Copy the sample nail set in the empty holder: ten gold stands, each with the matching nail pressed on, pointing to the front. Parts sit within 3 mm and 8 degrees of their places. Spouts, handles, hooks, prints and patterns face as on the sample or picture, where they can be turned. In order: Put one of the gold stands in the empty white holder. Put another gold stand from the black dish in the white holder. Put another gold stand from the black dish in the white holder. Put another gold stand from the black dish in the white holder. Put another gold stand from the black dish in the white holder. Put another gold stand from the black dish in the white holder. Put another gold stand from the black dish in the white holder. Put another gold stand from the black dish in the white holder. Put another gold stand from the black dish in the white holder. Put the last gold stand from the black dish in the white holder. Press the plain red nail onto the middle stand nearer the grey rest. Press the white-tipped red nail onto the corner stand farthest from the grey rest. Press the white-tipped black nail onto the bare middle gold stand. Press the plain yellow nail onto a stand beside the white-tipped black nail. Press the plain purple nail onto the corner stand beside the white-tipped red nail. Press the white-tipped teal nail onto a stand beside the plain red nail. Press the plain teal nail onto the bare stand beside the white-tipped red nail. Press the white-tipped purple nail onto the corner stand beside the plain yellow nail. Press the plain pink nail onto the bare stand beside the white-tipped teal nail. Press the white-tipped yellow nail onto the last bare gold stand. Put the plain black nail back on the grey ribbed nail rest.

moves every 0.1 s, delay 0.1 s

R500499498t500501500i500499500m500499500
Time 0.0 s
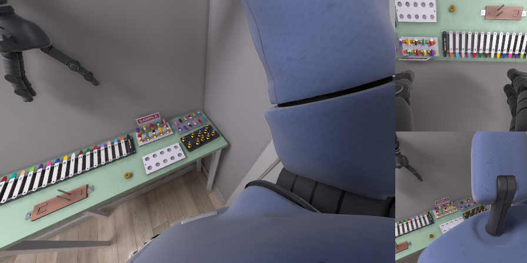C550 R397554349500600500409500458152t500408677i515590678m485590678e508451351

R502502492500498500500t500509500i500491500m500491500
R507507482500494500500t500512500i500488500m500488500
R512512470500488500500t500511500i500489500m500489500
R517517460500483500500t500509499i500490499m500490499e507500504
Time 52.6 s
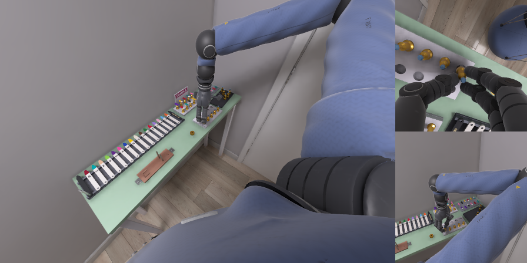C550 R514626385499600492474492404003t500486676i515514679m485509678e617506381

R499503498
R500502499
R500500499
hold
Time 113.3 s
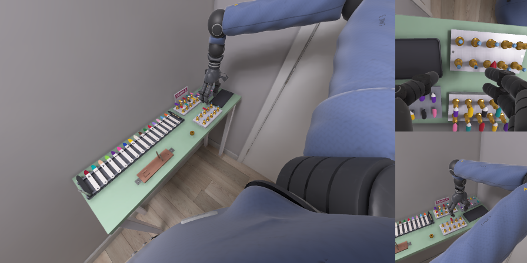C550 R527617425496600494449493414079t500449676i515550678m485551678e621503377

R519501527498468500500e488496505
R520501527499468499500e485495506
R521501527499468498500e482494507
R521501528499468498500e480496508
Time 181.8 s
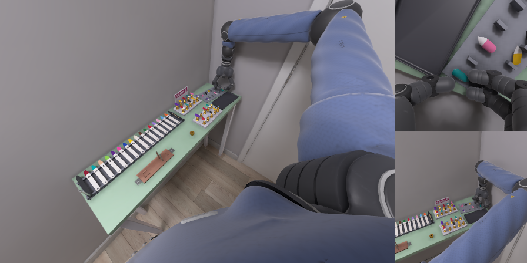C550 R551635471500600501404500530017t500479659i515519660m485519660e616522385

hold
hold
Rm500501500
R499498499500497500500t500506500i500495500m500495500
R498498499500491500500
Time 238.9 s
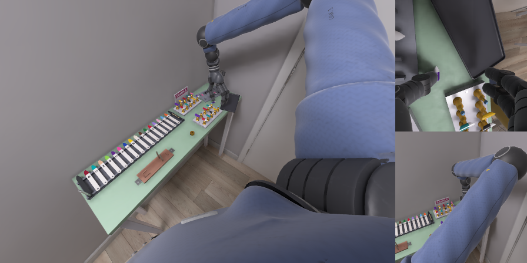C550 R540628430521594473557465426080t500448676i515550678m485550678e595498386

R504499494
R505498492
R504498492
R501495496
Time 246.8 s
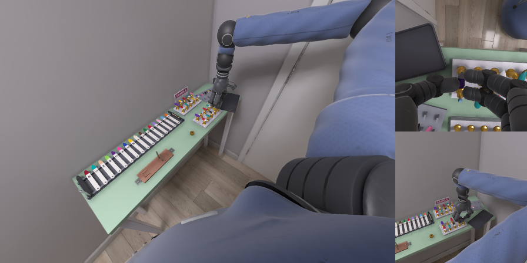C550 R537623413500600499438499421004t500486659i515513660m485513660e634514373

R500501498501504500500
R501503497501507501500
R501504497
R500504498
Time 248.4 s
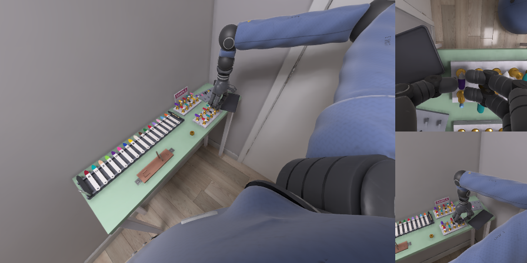C550 R537626413498600499433498426011t500482658i515516660m485516660e636517372

hold
hold
R499494498t500492500i500508500m500508500
R499488499500499500500t500484500i500516500m500516500
R497484503499494500500t500484500i500516500m500516500e497493500
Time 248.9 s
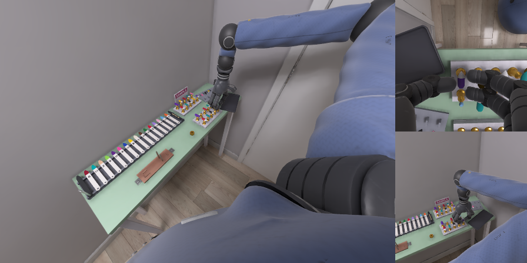C550 R537624412498600499433498426024t500476659i515523660m485523660e636516372

R495484510499487501500e493491502
R490489520498479501500e485492508
R485494530496473501500e473494516
R482499535496470501500e464493520
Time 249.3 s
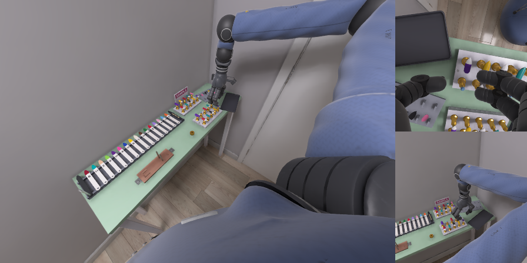C550 R532620424497600493464492407046t500465659i515533660m485534660e628511376

R482502535496470501500e461492520
R483503535496469501500e456493521
R482504534497469501500e451494521
R482505533497470500500e446493520
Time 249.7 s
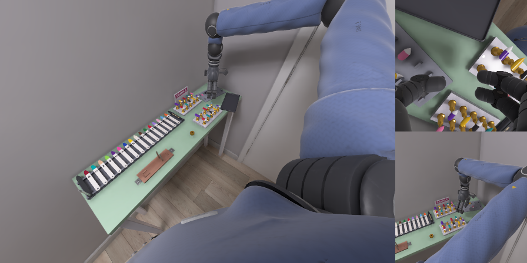C550 R526622437500599486504486401046t500465659i515533660m485534660e609507385

R483507532497470499500
R486509527497470498500
R489511520497470498500
R493511511498476498500
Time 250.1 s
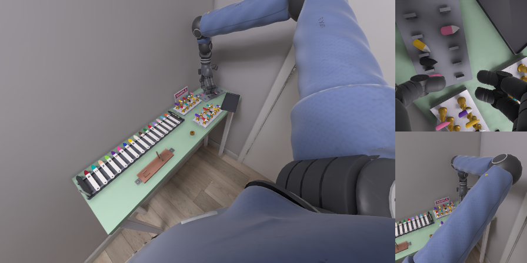C550 R520627450510598481550478416046t500465659i515533660m485534660e585505392

R497508504500484498500
R500500500500499500500
hold
hold
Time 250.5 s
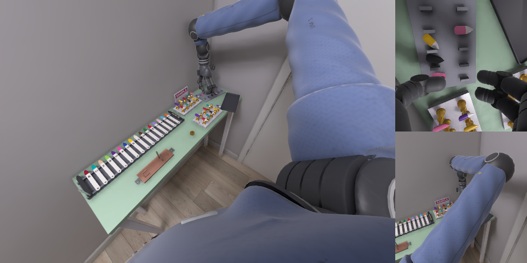C550 R519627450510598481550478416046t500465659i515533660m485534660e584505392

R499499500
hold
R501498497
R504498495
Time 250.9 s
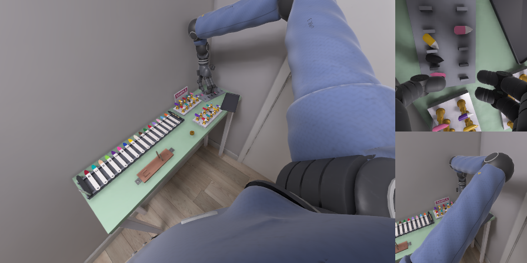C550 R520627449511598481550478416046t500465659i515533660m485534660e584505392

R506498494
R506497493
hold
hold
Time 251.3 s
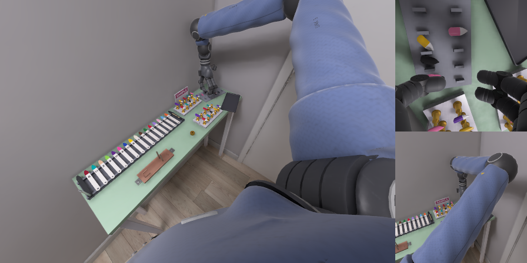C550 R522626448510598481550479416046t500465659i515533660m485534660e587505391

hold
hold
R496505503504494502500
R493511506507488504500
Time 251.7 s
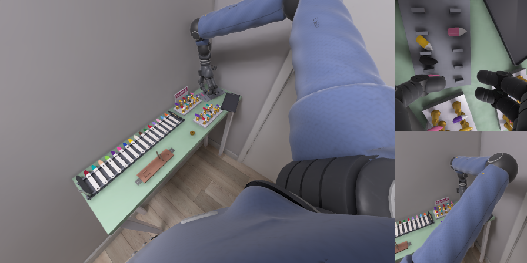C550 R521628449510598484553481418046t500465659i515533660m485534660e588505391

R495513503505491503500
R498512500
R499510499
R499507499501500500500
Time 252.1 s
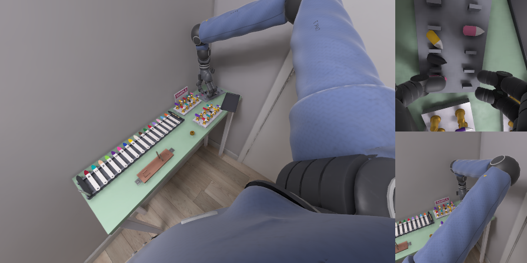C550 R520634450509599488560485421046t500465659i515533660m485534660e589508391

hold
R500499498
hold
hold
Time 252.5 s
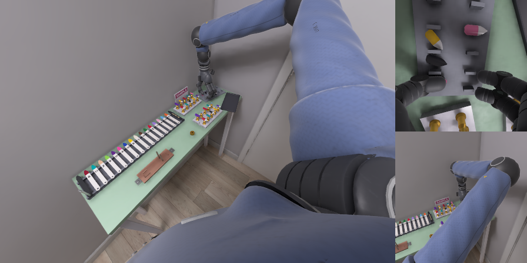C550 R520635450509599489560486421046t500465659i515533660m485534660e590509392

hold
R499499499
hold
R500499499
R500500498
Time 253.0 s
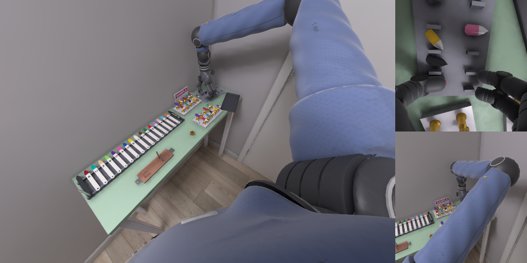C550 R520635450509599489560486421046t500465658i515533660m485534660e590509392

hold
R500498499
hold
hold
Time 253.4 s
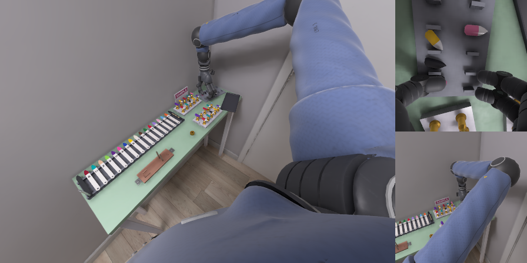C550 R520635450508599489560486421046t500465658i515533660m485534660e590509392

hold
hold
hold
hold
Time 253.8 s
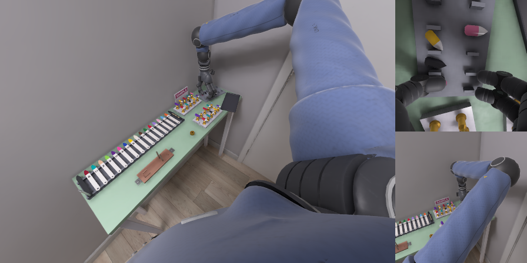C550 R520635450509599489560486421046t500465658i515533660m485534660e590509392

R499498498
R499499497
R502498496499499499500
R504498494498498499500
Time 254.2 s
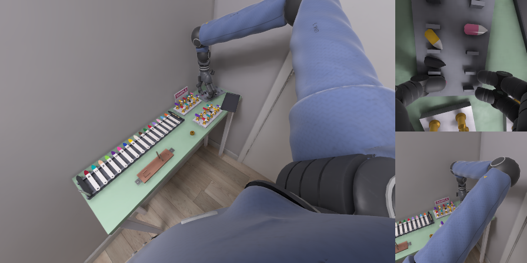C550 R520635449509599488561485422046t500465658i515533660m485534660e590509392

R505498493498498499500
R506498493499498499500
hold
hold
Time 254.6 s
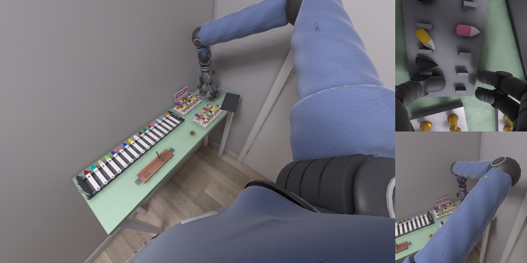C550 R522635447510599487563483424046t500465659i515533660m485534660e591508391

hold
hold
hold
hold
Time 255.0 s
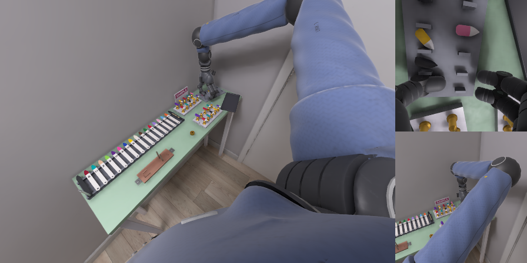C550 R523635447510599487562483424046t500465659i515533660m485534660e591508391

R499499498
hold
hold
hold
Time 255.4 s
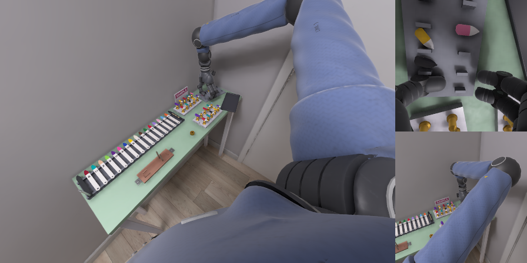C550 R522635447510599487562483424046t500465658i515533660m485534660e590508391

R502499496500499499500
R504499494500498499500
R505498493500497500500
R505498493
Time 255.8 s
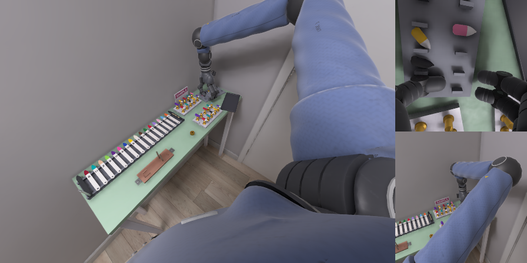C550 R524635446511599487564483425046t500465659i515533660m485534660e592508391

R503498495500499500500
hold
hold
hold
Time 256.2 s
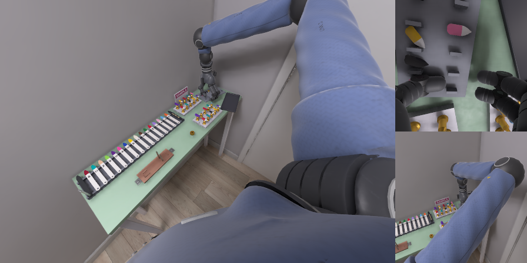C550 R525635445511599487565483426046t500465659i515533660m485534660e593508390

hold
R500495498
R501491498500501500500
R501486498
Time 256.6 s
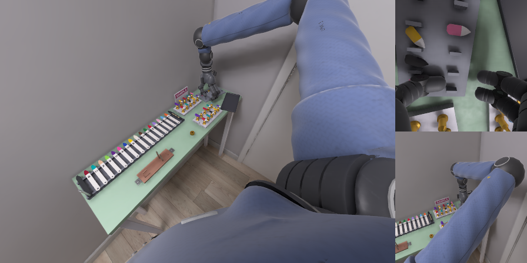C550 R525633444511599487565483426046t500465659i515533660m485534660e594507390

R500484497
R499489497
hold
hold
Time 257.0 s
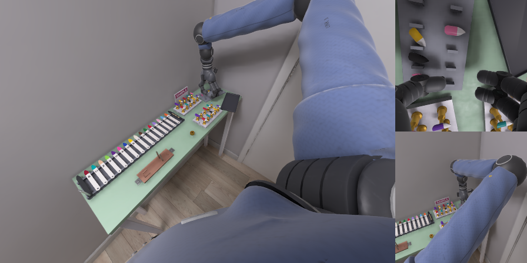C550 R525629444511599487564483425046t500465659i515533660m485534660e595505389

hold
R500498499
hold
R500497499t500497504i500507508m500507508
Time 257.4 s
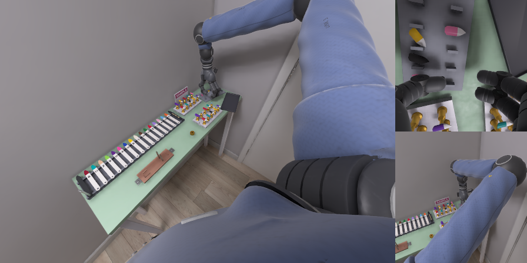C550 R525630444511599487564483425046t500465659i515533660m485534660e595505389

R500493499t500491514i500515518m500515518
R499488498500499500500t500485517i500515516m500515516
R499486498500494500500
R499486500500487499500
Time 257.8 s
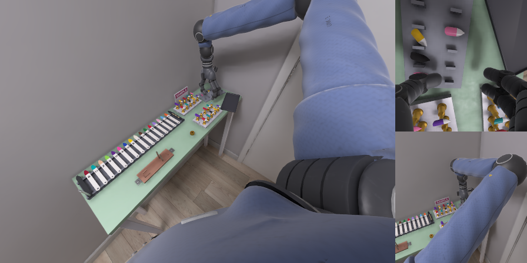C550 R525626444512599487567483428076t500451675i515550677m485550677e595503389

R499487502499479499500t500495502i500501501m500501501e485487500
R499488504499473499500t500499499e482486500
R499489506500471498500t500499499e484487499
R500491507500471498500e485490500
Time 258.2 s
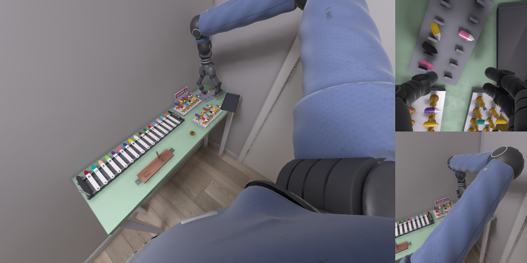C550 R525621446517598492589481458080t500448676i515551678m485551678e589497388

R500493508500471499500e487491500
R500495509500472499500
R499496509500472498500
R500498508501474498500
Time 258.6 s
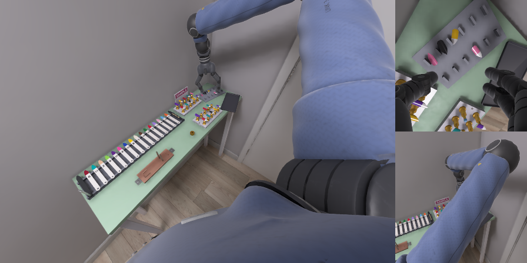C550 R525620452522598500597478505080t500448676i515551678m485551678e585492387

R500502506501479499500
R500505504501486500500
R500503501500494500500
R499500500
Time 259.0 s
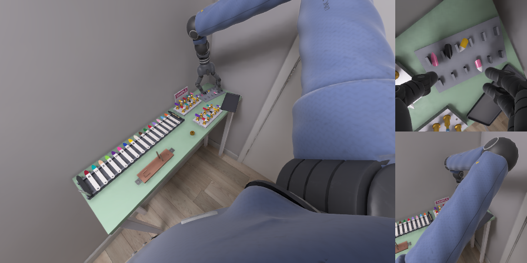C550 R526622454522598504595478522080t500448676i515551678m485551678e584491387

hold
R499498498
hold
hold
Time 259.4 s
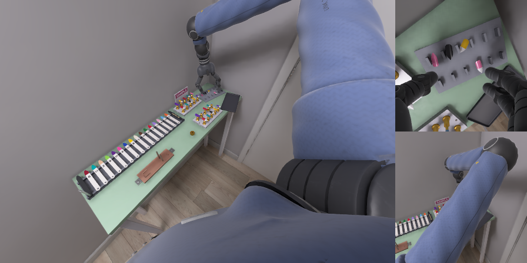C550 R526622454522598505595478522080t500448676i515551678m485551678e584491387

R500501499
R500506499
R500509499501500500500
R500509499
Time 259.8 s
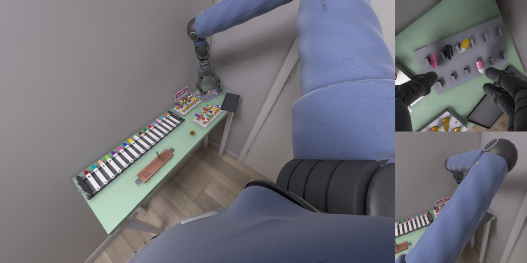C550 R526625454522597505595478521080t500448676i515551678m485551678e584493387

R500506498
R500504498e499510504
Re500510504
hold
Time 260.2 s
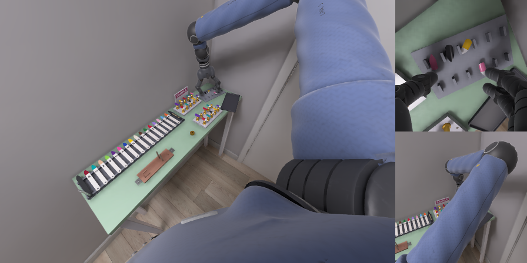C550 R526627454522597505595478521080t500448676i515551678m485551678e585495388

hold
hold
R499501499
R499503500
R500502500
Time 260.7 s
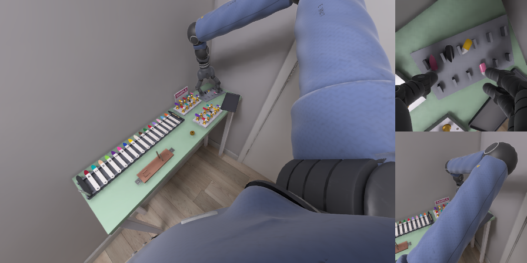C550 R526628454522597505595478521080t500448676i515551678m485551678e585496388

R501500500
R502499501
R503499501
R503498501
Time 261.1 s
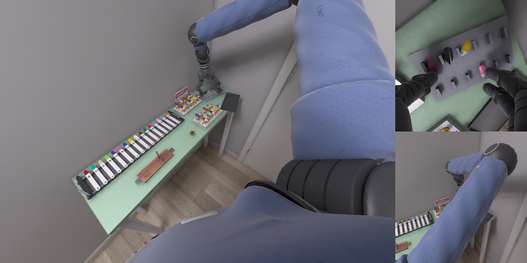C550 R527628455522597505595478521080t500448676i515551678m485551678e585496388

R503498501
hold
hold
hold
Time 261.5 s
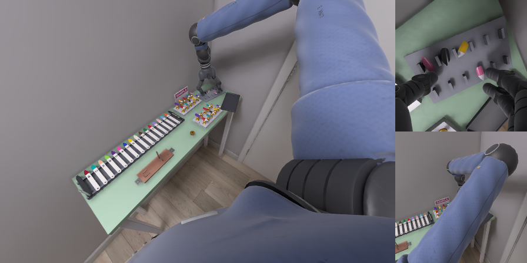C550 R527628455522598505595478521080t500448676i515551678m485551678e585496388

R500498499
hold
R499497498
R498495497
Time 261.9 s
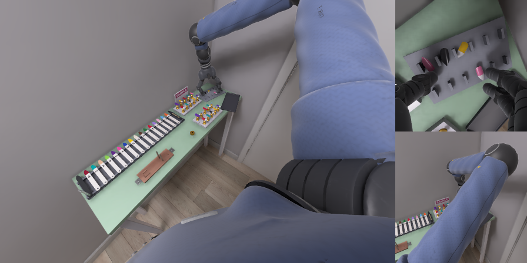C550 R527628455522597505595478521080t500448676i515551678m485551678e585496388

R498490497
R499485497
R498485498500504500500
R497489498499510501500
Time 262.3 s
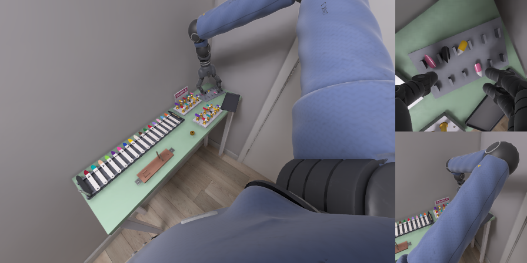C550 R527623455522598505596478519080t500448676i515551678m485551678e586494387

R496492498499517503500
R495493499500524505500
R494494498500528505500
R493495497501529505500
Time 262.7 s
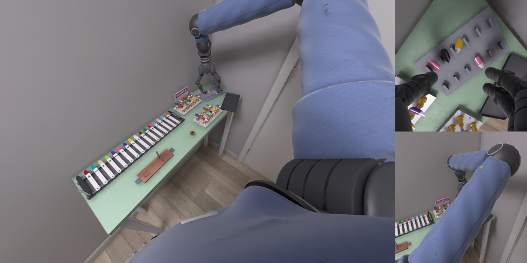C550 R525621454516599498598484486080t500448676i515551678m485551678e588497388

R492497497502529505500
R493499497502529505500
R494502497501524504500e509512502
R497505497501517503500e507510502
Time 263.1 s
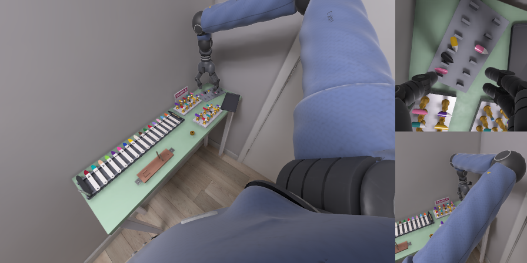C550 R522621454508600495584491447080t500448676i515551678m485551678e594502388

R498507498501510502500
R499507498
R500505499
R500504499
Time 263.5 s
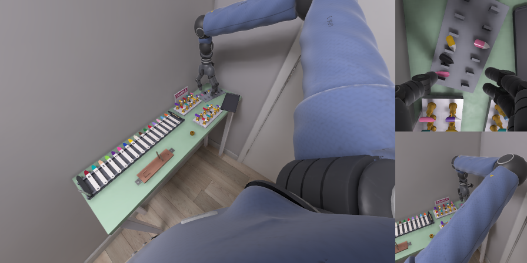C550 R521625453506600496579493439080t500448676i515551678m485551678e596505389

hold
hold
hold
R499502499
R499506499
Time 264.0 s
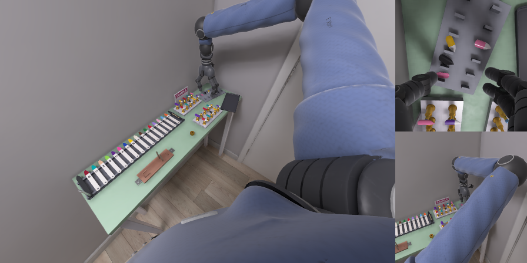C550 R521626453505600496579493440080t500448676i515551678m485551678e596506389

R500508498
R500507498
R500504498
R499501499
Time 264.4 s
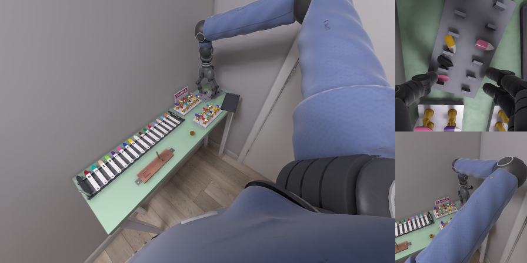C550 R521630453505600496579493440080t500448676i515551678m485551678e596508390

hold
hold
R500498498
hold
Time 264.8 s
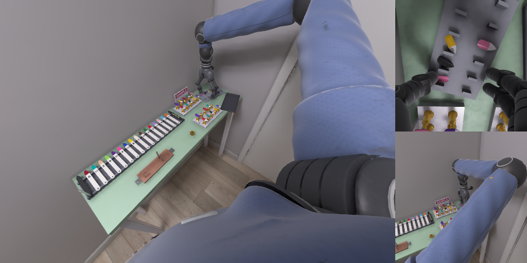C550 R521631453505600496579493440080t500448676i515551678m485551678e596508390

hold
R499499499
hold
R500499499
R500499499
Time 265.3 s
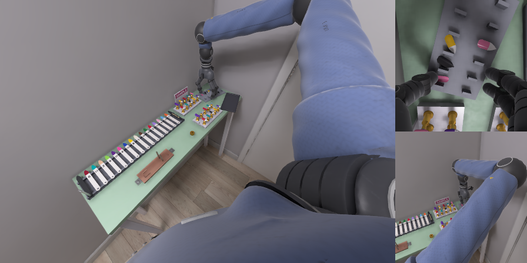C550 R521631453505600496579493440080t500448676i515551678m485551678e596508390

R500500498
hold
R499499499
R499498499
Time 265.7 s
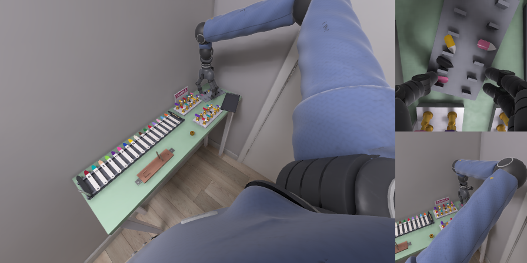C550 R521631453505600496579493440080t500448676i515551678m485551678e596508390

hold
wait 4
R501499497
R503499495501501499500
R504498495500501499500
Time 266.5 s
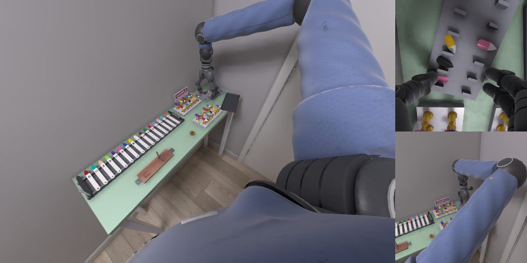C550 R522631453505600496579493439081t500447676i515551678m485551678e597508389

R504498495
R503498495499500499500
R503498495
Rt500501501
